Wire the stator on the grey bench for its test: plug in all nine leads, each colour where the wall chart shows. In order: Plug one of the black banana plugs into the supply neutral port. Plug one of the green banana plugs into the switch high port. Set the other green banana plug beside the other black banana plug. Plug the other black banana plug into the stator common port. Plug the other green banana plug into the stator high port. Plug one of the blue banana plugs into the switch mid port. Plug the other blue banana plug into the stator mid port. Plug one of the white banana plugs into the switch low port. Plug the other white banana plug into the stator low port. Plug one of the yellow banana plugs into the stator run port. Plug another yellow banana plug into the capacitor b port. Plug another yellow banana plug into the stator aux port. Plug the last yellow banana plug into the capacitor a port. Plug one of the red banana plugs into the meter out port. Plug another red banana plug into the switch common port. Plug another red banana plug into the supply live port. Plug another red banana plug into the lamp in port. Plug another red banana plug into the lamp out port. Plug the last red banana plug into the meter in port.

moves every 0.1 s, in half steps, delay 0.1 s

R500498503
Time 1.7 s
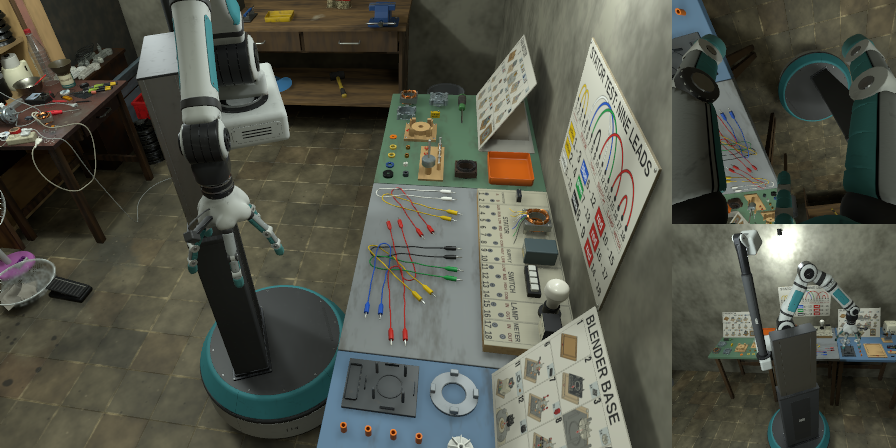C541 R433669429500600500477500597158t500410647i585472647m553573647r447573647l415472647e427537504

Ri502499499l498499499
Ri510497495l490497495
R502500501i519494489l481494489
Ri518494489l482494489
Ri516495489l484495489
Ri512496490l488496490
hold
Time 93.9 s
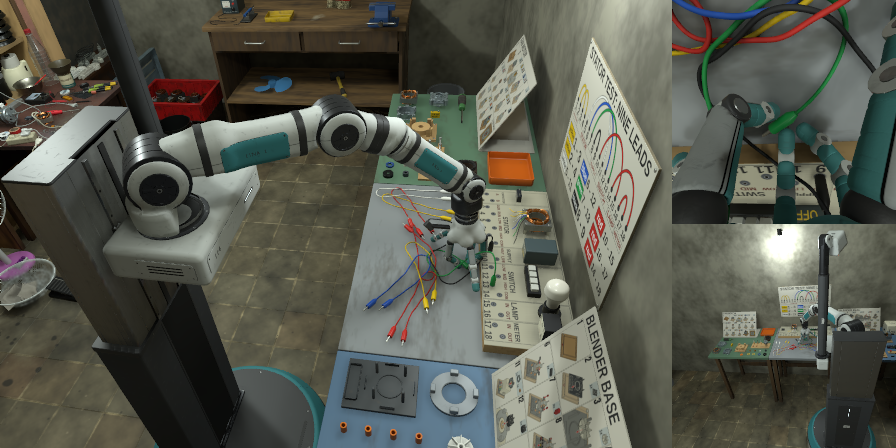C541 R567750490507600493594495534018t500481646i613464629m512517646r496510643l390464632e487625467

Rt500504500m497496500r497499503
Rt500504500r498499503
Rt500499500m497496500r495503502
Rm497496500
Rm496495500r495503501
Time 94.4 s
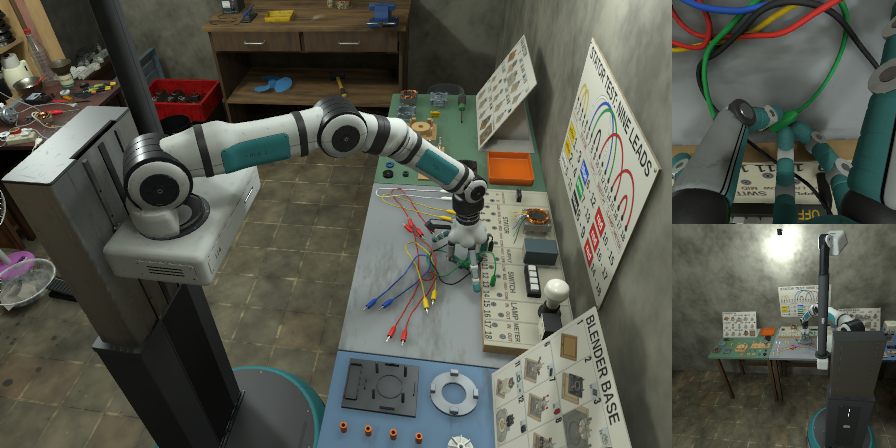C541 R568750490507600494594496534011t500483646i613464629m509513647r496508645l390464632e487625467

hold
Rm496495499
Rm496494499
Rm495493501
Rm495493501
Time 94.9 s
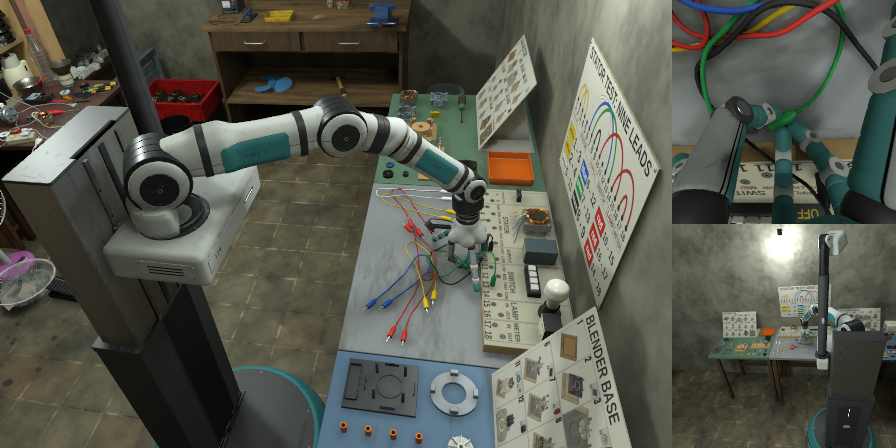C541 R568749490507600494594495534009t500482647i613464629m506509648r494506644l390464632e487625467

Rt500501500r499504502
Rt500505498i498500502m496496494r501501500l499500499
R494508495t500508496i495501505m495494492r503498499l502501501
Rt500510495i494501505m494493491r504497498l505502504
Ri494502505l506502505
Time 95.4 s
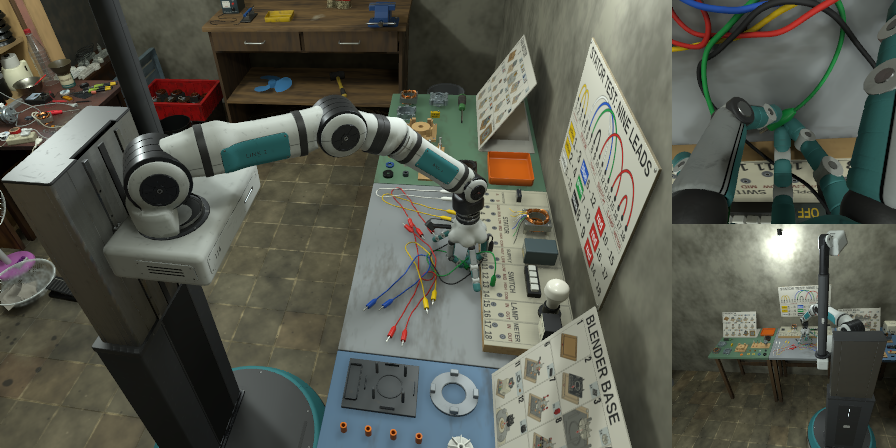C541 R568749490507600494594495534006t500483646i610464631m505506648r494506644l392465634e487625467

Ri494502505l504501503
Ri494502505l502501502
Ri494502505
Ri494502504l501500500
R494502498t500508496i497501502m492491493r504497497
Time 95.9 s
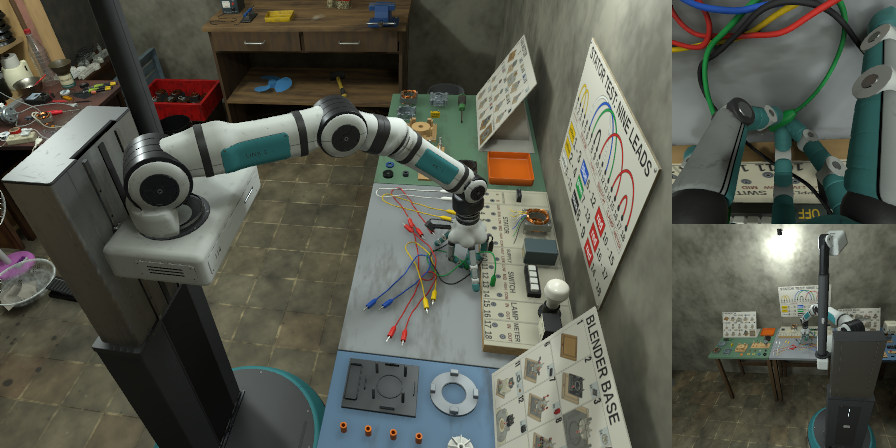C541 R568749490507600494594495534006t500484645i602467639m506507648r494506644l400468640e487625467

R486496502t500509496m492490493r504496497l501500501
R475488506i497501502l505502503
R463472512
R458458515t500509495l502501501
R463458515503510500500l502501501
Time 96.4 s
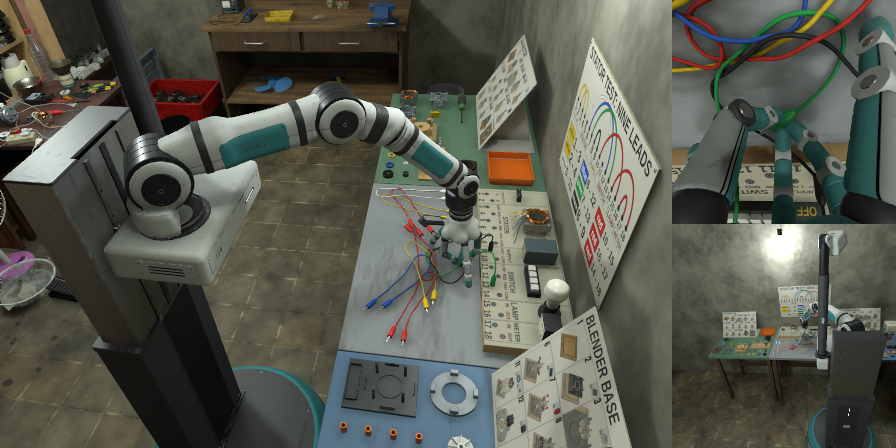C541 R562746492507600494594496534006t500485646i597468642m505507648r494507645l405469643e486618468

R470466509503520500500l502501501
R475476506503528500500
R475482506503532500500m492489492l503501501
R474488508504534501500
R472490506504534501500l503501501
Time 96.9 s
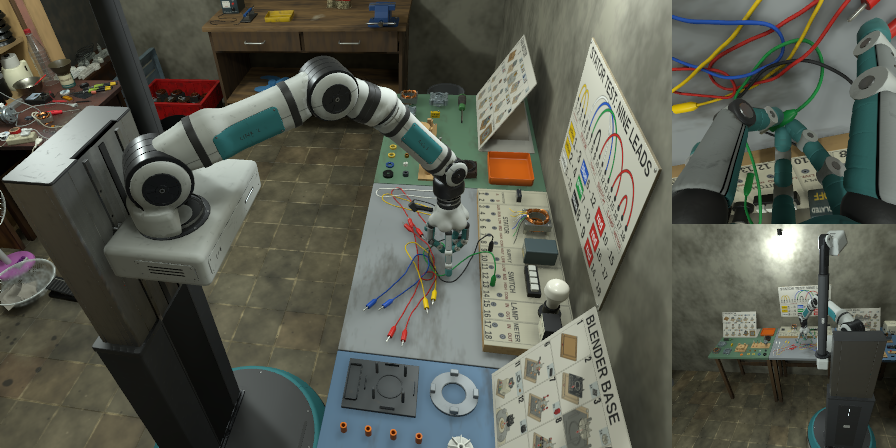C541 R555739495506600495599494512002t500489644i597469642m505505647r494505644l408470644e483606470

R472494504503534500500l503501501
R472496504503534500500m492494495r505499498
R472498506503534500500t500495505i516495487m497500503r501505504l478492485
R471498505503534500500t500497505r502503504
R471498505503534500500t500499503
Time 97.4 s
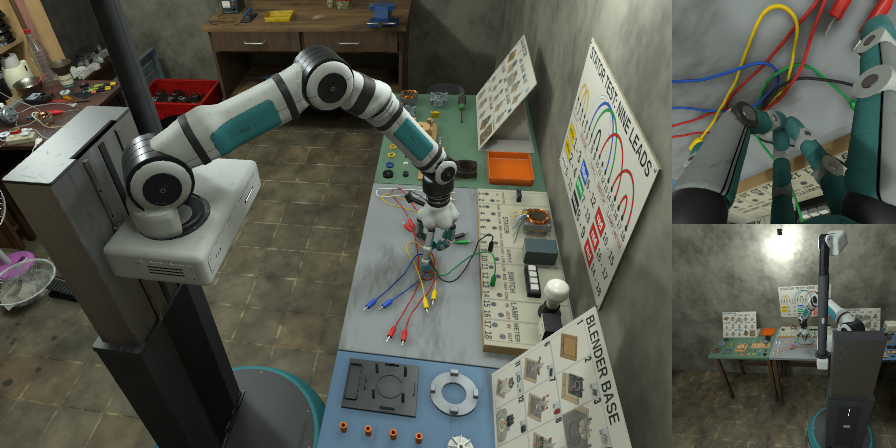C541 R548738497505600496597494479002t500489645i603467638m506504649r493505645l400468640e481601471

R471498505503534500500t500504501r505497503
R471500505504534501500t500506499r505496501
R480500502502524501500t500505500r505496500
R492498501500510500500t500502499m495497498r506495497
Rt500505497i498500502m492494496r508492496l501501501
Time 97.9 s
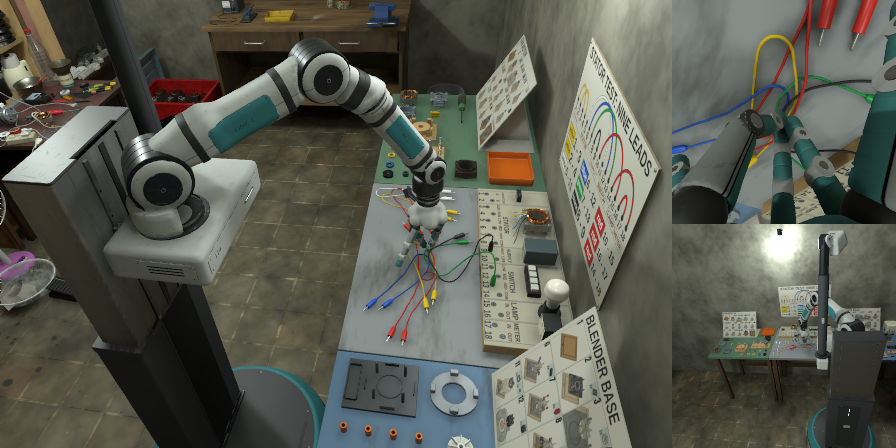C541 R542739498504600496588495453000t500492647i612464629m506504650r493506651l388463630e479598473

Rt500504497i496501504m494496496r507494496l504502503
R497488498t500503498i497501503m495498498r506496497l503501503
R497470498t500497499i499500501m499503499r501502499l500500501
R498460499502506501500t500492500i502499498m502508497r499504496l497499498
R500462500503518502500t500491500i503499497m504511498r494512499l497499497
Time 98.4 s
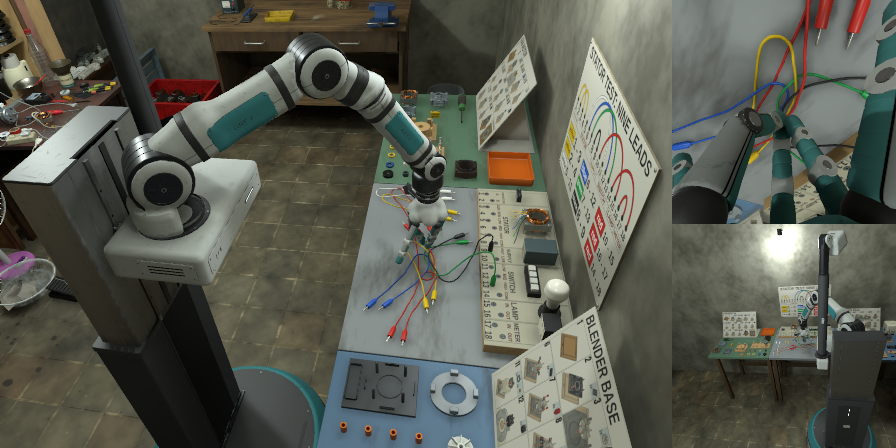C541 R541735498504600497588495452000t500490646i610464632m507504650r494503650l390464631e478595472

R506466502505530504500m506513500
R515464507508540503500m503507499r493513501
R523464513506544505500r497505499
R528472516506546505500r500501498
R529482518506542505500
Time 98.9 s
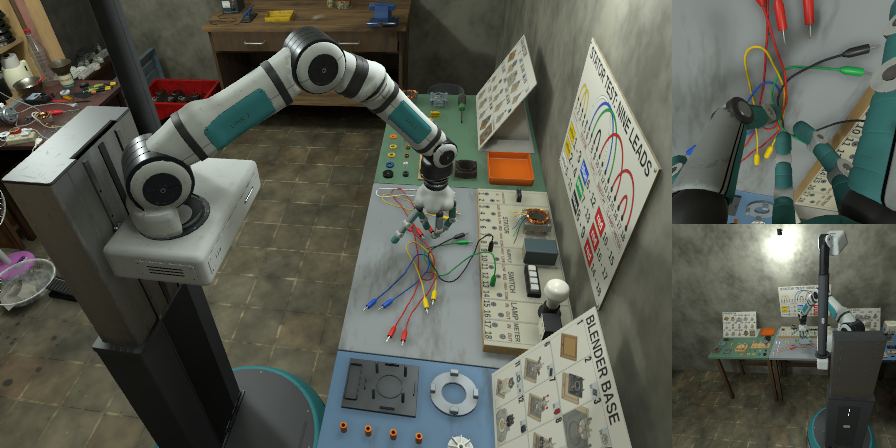C541 R546725501500600501567501426020t500482646i612463629m511514647r488515648l387463629e478591470

R527488514504534505500
R518492509502522504500
hold
hold
R497498498501500498500
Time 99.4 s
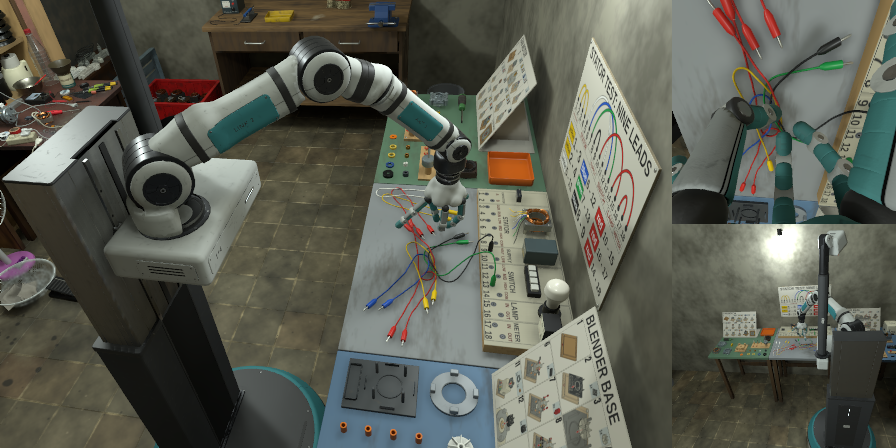C541 R551724504497600504549505413019t500482646i612463629m511514647r489514646l387463629e480596470

hold
R498498499
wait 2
R497498498
hold
R498496496 B500501500
R496496495 B500502500
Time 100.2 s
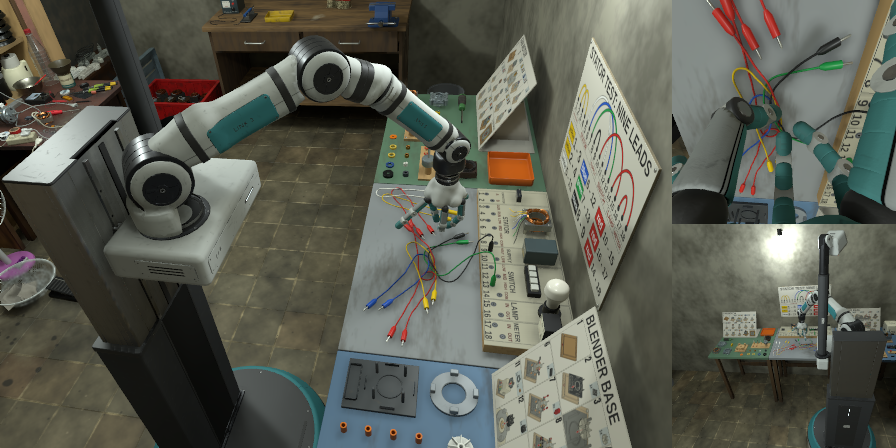C541 R551724504497600505549505413019t500482646i612463629m511514647r489514646l387463629e480596470

R495498494 B500503500
R495498494 B500503500
R496498492 B500503500
R497496490 B500503500
R497496490 B500504500
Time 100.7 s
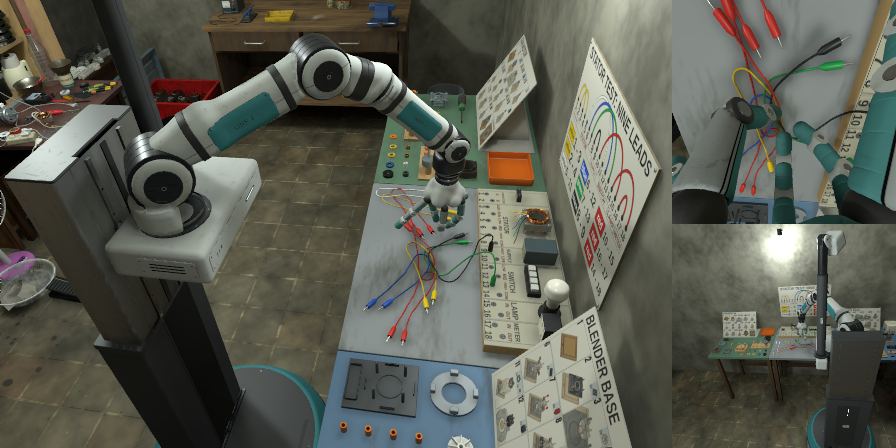C541 R551724504497600505549505413019t500482646i612463629m511514647r489514646l387463629e480595471

R496498489 B500505500
R496498489 B500505500
R494498488 B500505500
R494498485 B501506500
R497498485 B501507500
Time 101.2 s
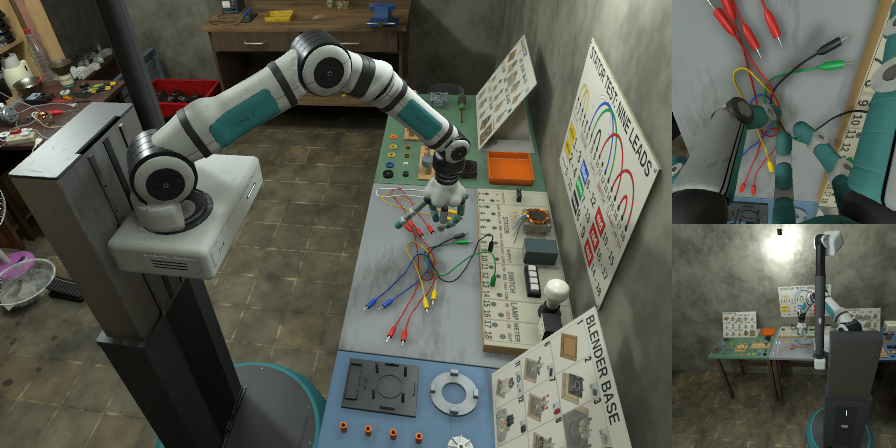C541 R550724504497600505549505413019t500482646i612463629m511514647r489514646l387463629e480594472

R497498488 B500507500
R494498485 B500507500
R494496482 B500507500
R494496482 B500508500
R494498482 B500509500
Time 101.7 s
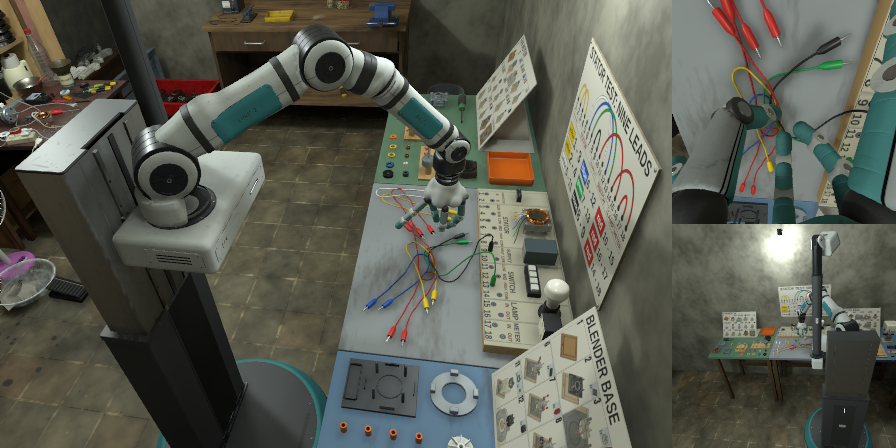C541 R551724504498600505549505413019t500482646i612463629m511514647r489514646l387463629e481592474

R495498481 B500509500
R493498479 B500509500
R493496479 B501510500
R493498479 B501510500
R494498478 B500510500
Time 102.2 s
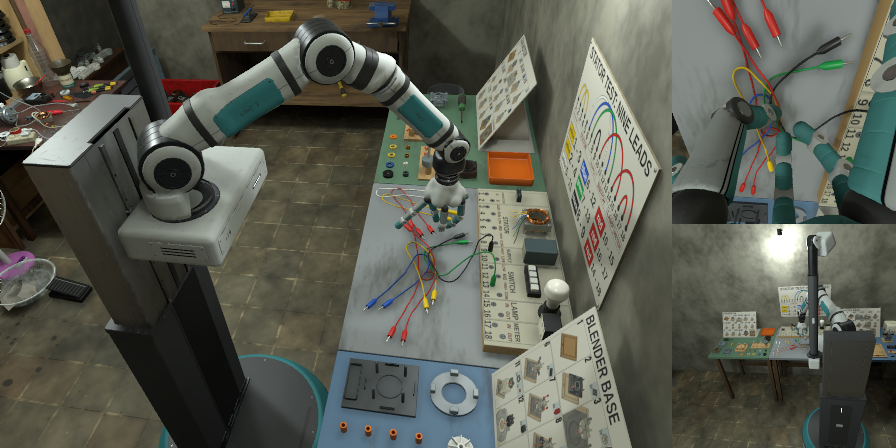C541 R551724504498600505549505413019t500482646i612463629m511514647r489514646l387463629e482590477

R494496475 B500511500
R491496475 B500512500
R493500477 B500512500
R494498475 B500512500
R492498474 B501512500
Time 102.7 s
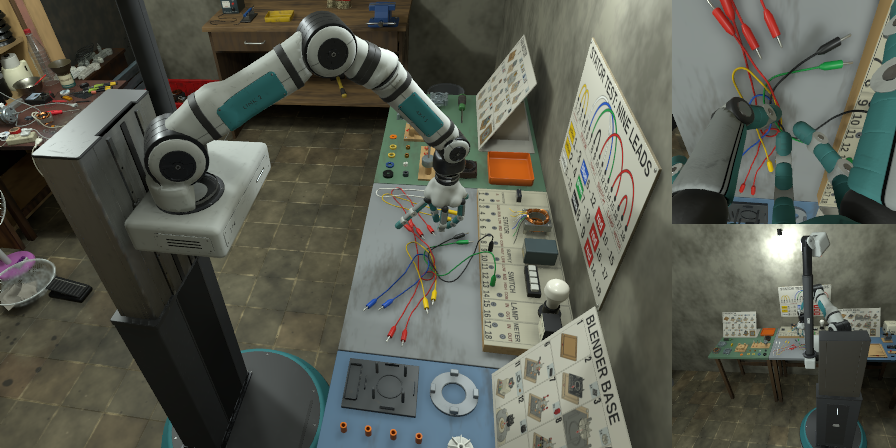C541 R551724504498600505549505413019t500482646i612463629m511514647r489514646l387463629e483588480

R491498473 B501513500
R492498474 B500513500
R492496474 B500513500
R492496471 B500514500
R491498470 B501514500
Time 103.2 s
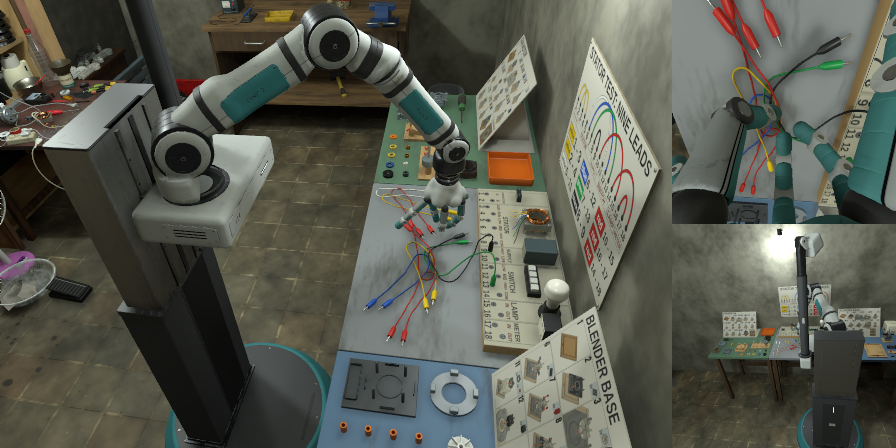C541 R551724504498600505549505413019t500482646i612463629m511514647r489514646l387463629e485586483

R491500470 B501514500
R493498469 B500515500
R492496468 B500515500
R489496471 B501515500
R492498468 B501515500
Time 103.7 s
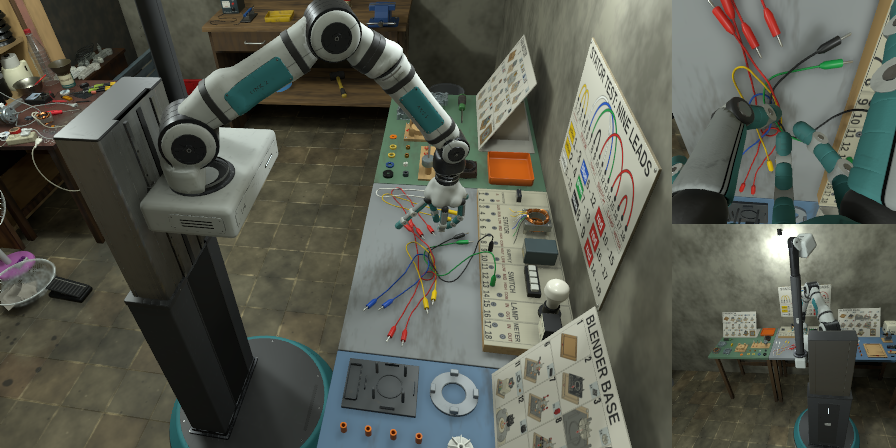C541 R551724504498600505549505413019t500482646i612463629m511514647r489514646l387463629e486584487

R493500467 B500516500
R492498468 B500516500
R489496469 B500516500
R490498467 B501516500
R491498465 B501516500
